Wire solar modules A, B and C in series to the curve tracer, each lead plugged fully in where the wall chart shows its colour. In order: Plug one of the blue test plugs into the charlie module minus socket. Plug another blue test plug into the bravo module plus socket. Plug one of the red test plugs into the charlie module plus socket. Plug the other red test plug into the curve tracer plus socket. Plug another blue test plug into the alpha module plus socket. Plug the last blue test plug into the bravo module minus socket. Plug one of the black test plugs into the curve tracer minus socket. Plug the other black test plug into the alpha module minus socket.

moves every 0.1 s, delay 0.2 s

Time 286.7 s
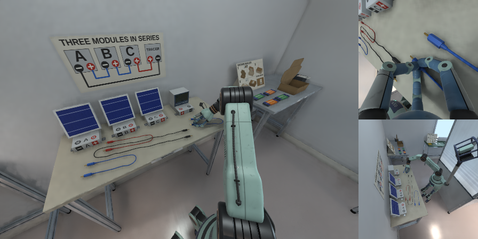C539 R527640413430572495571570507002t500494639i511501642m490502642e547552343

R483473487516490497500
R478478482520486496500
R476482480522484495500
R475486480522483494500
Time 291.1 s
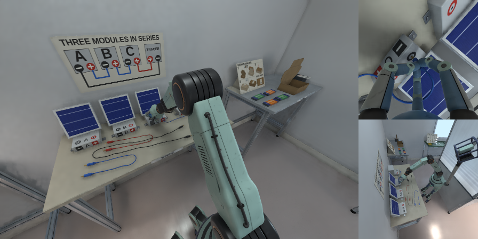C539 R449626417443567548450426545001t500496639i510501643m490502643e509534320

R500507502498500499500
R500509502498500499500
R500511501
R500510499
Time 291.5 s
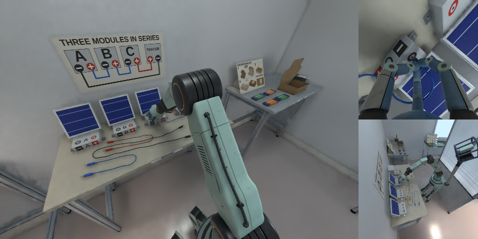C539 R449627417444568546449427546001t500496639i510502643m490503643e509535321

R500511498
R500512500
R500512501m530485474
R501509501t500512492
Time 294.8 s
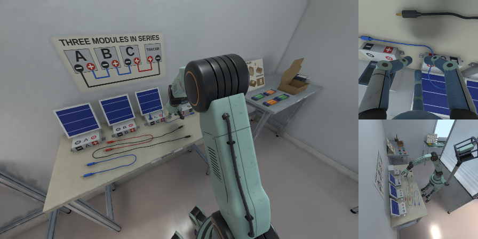C539 R490620414492587548402501482030t500477647i520512647m480512647e516524310

R523506504503486476500
R521505503503487478500
R518503503503489482500
R517502502502494487500
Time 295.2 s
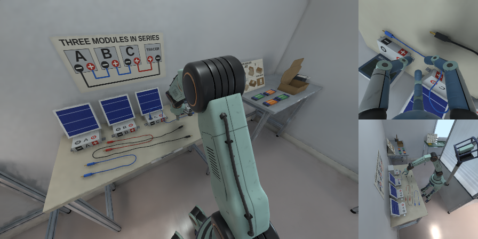C539 R501622416511585552414535462030t500477647i520512647m480512647e515525311

R516501501501498492500
R510501501
R503500500500500499500
hold
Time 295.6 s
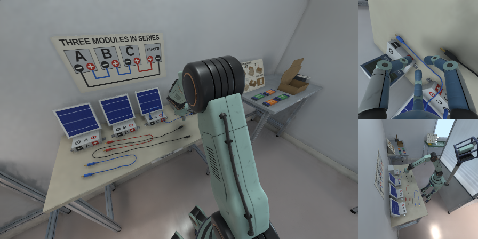C539 R507623417519582555422546458030t500477647i520512647m480512647e515525312

hold
R502498503501497497500t500497500i503502500m497502500
R506496508502493494500
R510498514502489490500
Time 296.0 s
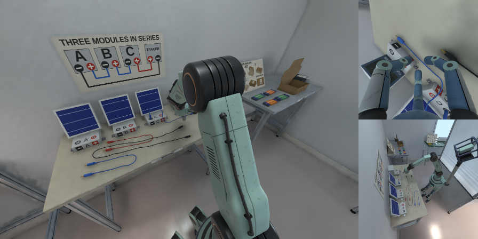C539 R508622417519581555424548456031t500476647i520512647m480512647e515525312

R514501519502486487500
R519505525502483483500
R522508529501481481500
R520511529500482482500
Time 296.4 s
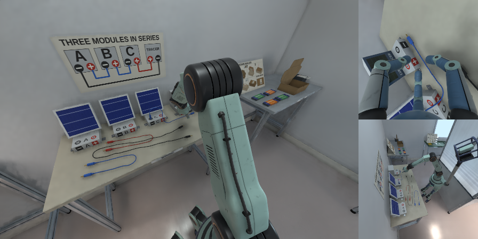C539 R514622426522575562445562444037t500474647i523513647m477513647e516528316

R517512525500485485500
R512514519500490490500
R507514513500495495500
R503509508
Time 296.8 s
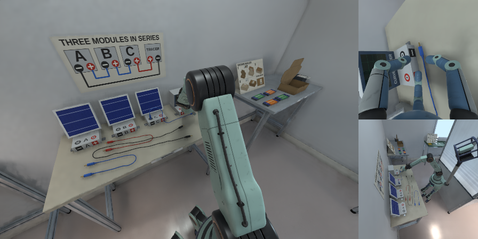C539 R521628436524571566473570434037t500474647i523514647m477513647e517534324

hold
hold
hold
R501504504t500501500i499499500m501499500
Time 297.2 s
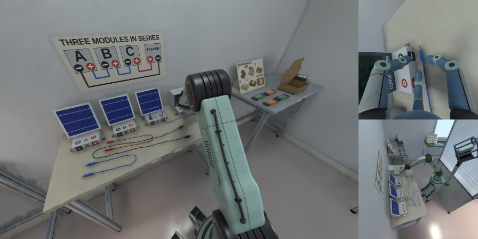C539 R522630438525570567475571434037t500474647i523514647m477513647e517536326

R503509508
R505512512
R505513513
R505513512
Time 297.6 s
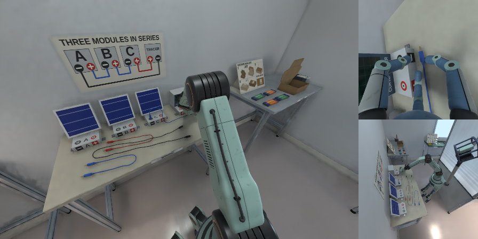C539 R523633441525570567475571434035t500475647i522513647m478513647e517539329

R504511510
R503507508
R502506505t500504500i496498500m504498500
R501504503t500508497i491495496m509495496
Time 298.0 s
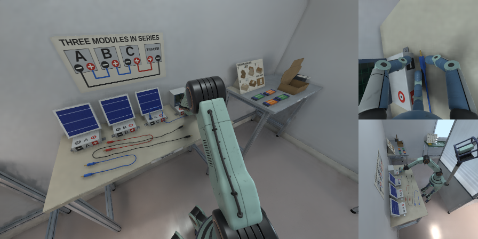C539 R525638446525570567475571434034t500475647i522513647m478513647e518544334

R500503501t500505500i495497500m504498500
R500503500t500505499i494497498m505497498
R500504500t500509497i489494495m511494495
Rt500504498i495497497m505497497
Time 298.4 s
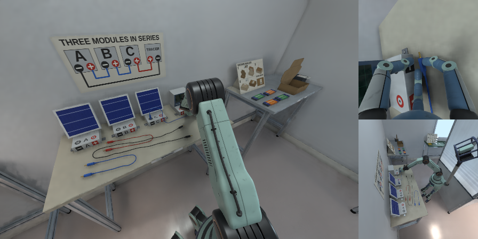C539 R525639447525570567475571434021t500481646i516509646m484509645e518545335

R499502500t500502499i496499499m504499499
hold
R500501500
Rm503500500
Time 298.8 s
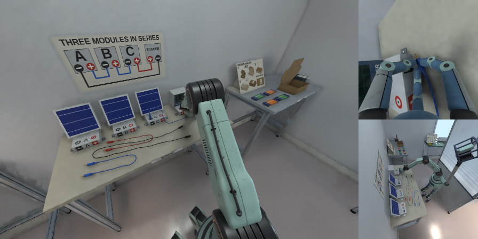C539 R525640447525570567475571434012t500486644i513505644m487505644e518545335

Rt500501500i496500499
hold
hold
Rt500501500m504500499
hold
Ri496500499
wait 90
R502500498
R503499495
R504499494i496500499
R504499494
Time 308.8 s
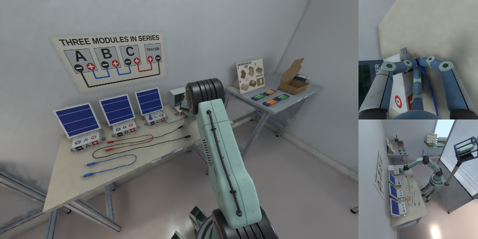C539 R526640446525570567475571434010t500487644i512504644m487505644e518544334

R503499495t500498501i498502500m502501500
R501499497500502499500t500495502i503504501m497504501
R500499499500509499500t500492502i506506502m494505502
R498499500500516500500i506505502m494505502
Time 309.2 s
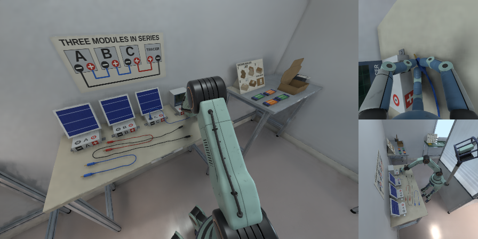C539 R527640444525570567475571434010t500487645i512505645m488506645e518543333

R498499500500519500500t500496501
R498500500500518500500t500500501i500500501m500501500
R499502500500511500500t500505498i494496497m506496497
R499504500t500511495i486492493m514492493
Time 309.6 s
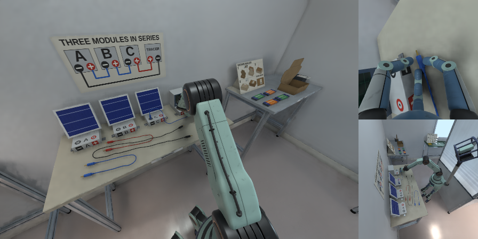C539 R527639443539570559461571442025t500479646i518510647m482510647e514547336

R500503500t500519490i476487485m523487486
R500501500t500518491i477488485m523487485
Rt500509495i482493488m518492488
Rt500507496i481493487m519492487
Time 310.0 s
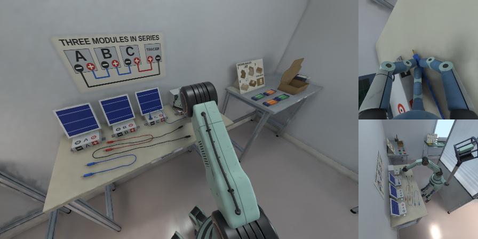C539 R527640443543570557457571444003t500493641i510502643m489503643e513549336

Rt500507496i480492486m520492487
R500500500m521491486
Rt500508495i479491485m521491485
Rt500509495i478491484m522490484
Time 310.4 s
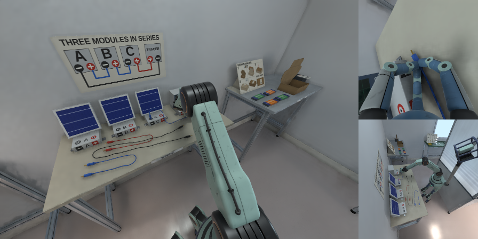C539 R527640443543570557457571444002t500494640i510502643m490503643e513549336

Rt500510494i477490483m523490483
Ri476490482m524489482
Rt500511493i475489481m524489481
R500499500t500507495i479492485m521491485
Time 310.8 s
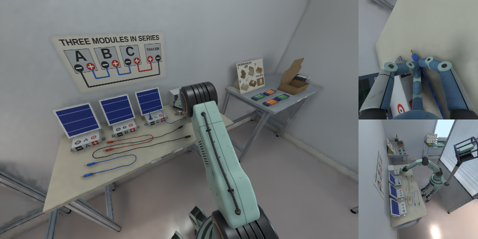C539 R527640443543570557457571444002t500494640i510502643m490503643e513549336

R500498500t500497501i492499495m508498495
R501497501500502500500t500487506i505506502m496506502
R503497503499503500500t500484507i508509504m492508504
R503499503499503500500t500487505i509509504m491509504
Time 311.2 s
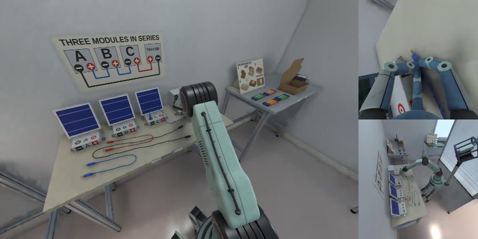C539 R527640443543570557457571444002t500493640i510502643m489503643e513548336

R503500503500503500500t500497502i504504502m496503502
R503502502t500504499i496498499m504498499
R502504502500501500500t500509496i489494495m511494495
Rt500516493i480489489m520489489
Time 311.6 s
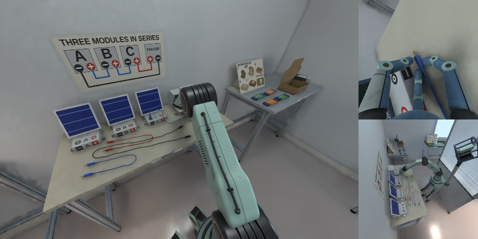C539 R528639444546571554455571446024t500480647i517510646m483510646e514550338

R500502500t500522488i472484480m528484480
Rt500518489i473487480m527487480
Rt500510493i477490483m523491484
Rt500513491i472488477m527488478
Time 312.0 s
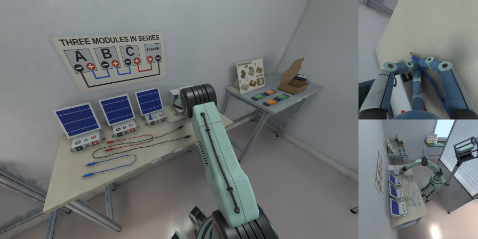C539 R528640445546571554454571446002t500494641i511502643m490502643e514551338

Rt500514490i471487475m529487476
hold
Rm529487475
Ri470487475
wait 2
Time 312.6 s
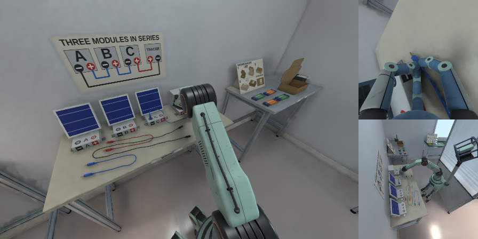C539 R528640445546571554454571446001t500496639i511502643m490502643e514551338

R499496499501500500500
R499490498
R496481492502502502500
R492475483504504505500
R483474472507508510500
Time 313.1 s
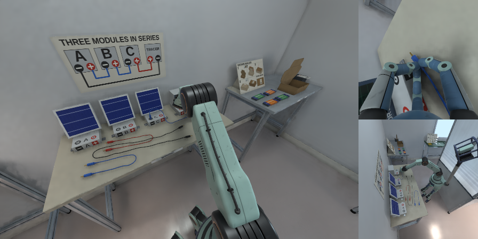C539 R528636443546570555453571448001t500496639i511502643m490502643e514547335

R473476462509513515500
R466480458510516518500
R462484458510516519500
R460488460509515520500
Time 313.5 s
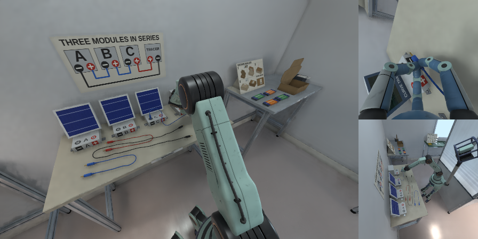C539 R516625428540571557431565467001t500496639i511502643m490502643e512534322

R458490461509514521500
R457491463508514521500
R455491465507514521500
R452492466507514522500
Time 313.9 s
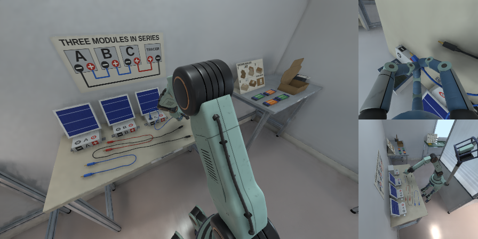C539 R498621411530574560410543492001t500496639i511502643m490502643e510525309

R452493468506514523500
R452493471506514524500
R452493474505514524500
R453495477504514524500
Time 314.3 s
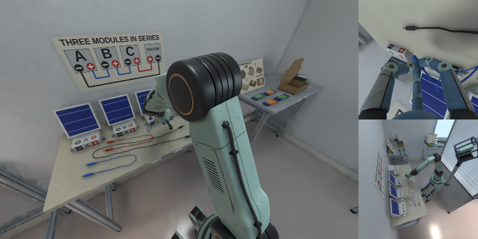C539 R477617397518575563402510515001t500496639i511502643m490502643e508521299

R454495481503514524500
R455495486503515524500
R457496489502515523500
R457496493501515523500
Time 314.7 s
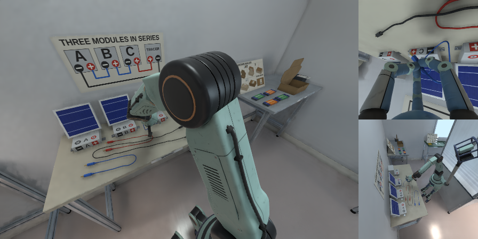C539 R456615389505576565410474536001t500496639i511502643m490502643e506521296

R459497497501516523500
R461498501501517523500
R463500505500517523500
R464501510500516523500
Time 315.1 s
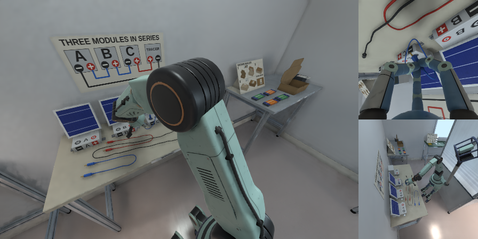C539 R438613387495574567436447555001t500496639i511502643m490502643e500524297

R467502515500516522500
R470505519500516519500
R475508521501513515500
R483510518501508510500
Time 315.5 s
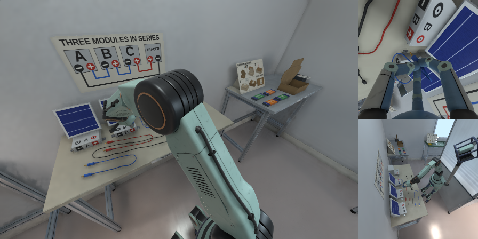C539 R423614393489572568472432567001t500496639i511502643m490502643e492531302

R490510514
R495507508501501501500
R499504503
hold
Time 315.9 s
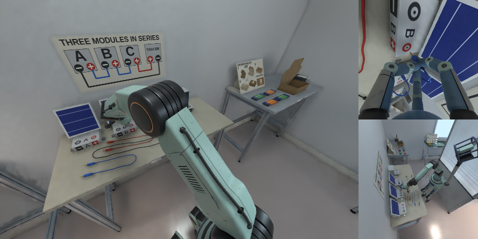C539 R418618399488571570483429569001t500496639i511502643m490502643e487537306

hold
R499504499501499500500
R499508497502498500500
R499508497502498499500
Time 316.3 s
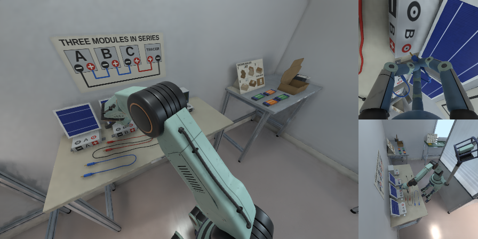C539 R418619399488570570483429568001t500496639i511502643m490502643e486537307

R500507499
R501506502
R501504503
hold
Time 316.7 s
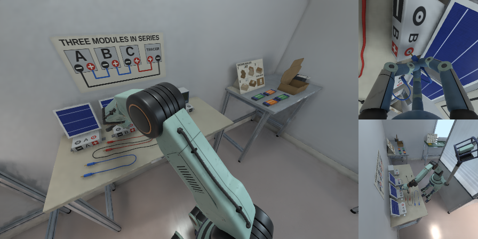C539 R418622399487569571481428566001t500496639i511502643m490502643e486538307

hold
hold
R501501501
R501502501
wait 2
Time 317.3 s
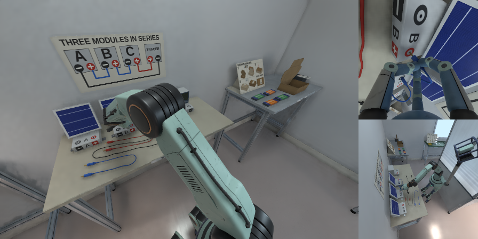C539 R418623399487569571481428566001t500496639i511502643m490502643e486538307

hold
R499501499
hold
R500501499
hold
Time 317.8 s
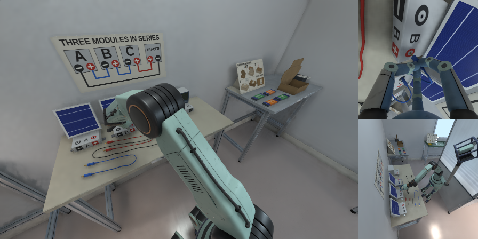C539 R418623399487569571481428566001t500496639i511502643m490502643e486539307

R500500500
hold
R500501500
R500504499
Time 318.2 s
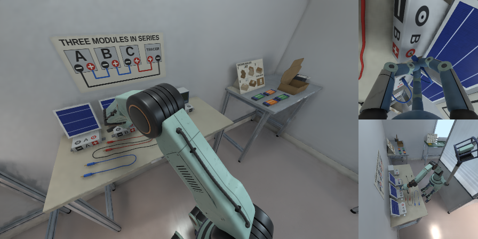C539 R418624399487569571481428566001t500496639i511502643m490502643e486539307

R500508499500500499500
R500510499
R500511499
R500510499500500500500
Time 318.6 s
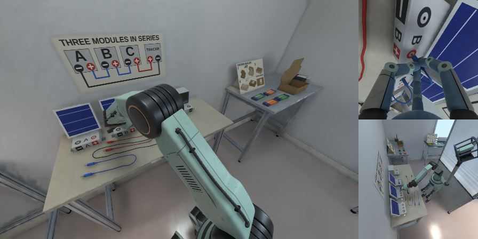C539 R418626399488569572481427566001t500496639i511502643m490502643e485539308

R499511499
R500512499
R501512500
R501511500t500510493
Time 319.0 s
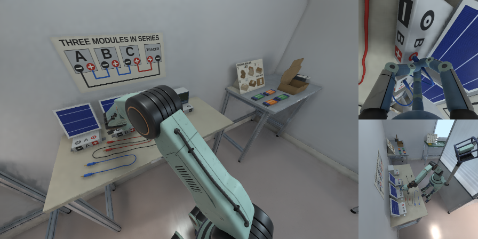C539 R417627399487568572481427565000t500498638i510504644m490503643e484540308

hold
hold
R501505500t500507495i473486478m527487478
R501502500t500496502i486494491m514494491
R501500500t500483508i503504501m497504501
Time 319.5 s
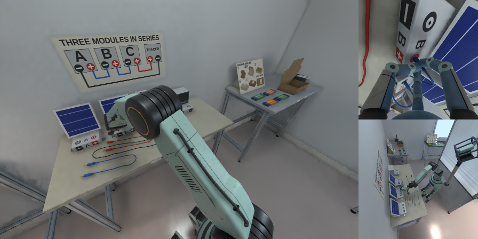C539 R417628399487568572481427565000t500499638i510504644m490503643e484540308

R501499499t500479508i510508503m490509503
R501498499i511510504m489510504
R500497499t500492502i510508503
R500495498i503502501m497502501
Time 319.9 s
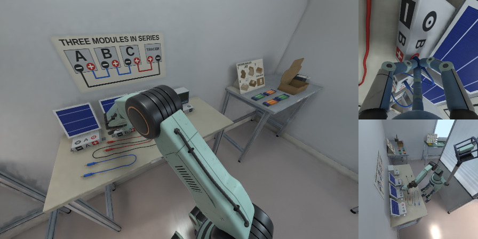C539 R418627398488568572481427566019t500481645i515508645m485508645e485540308

R500493496
R501490493
R502487489t500498501i500500499m499501500
R502484483498501502500
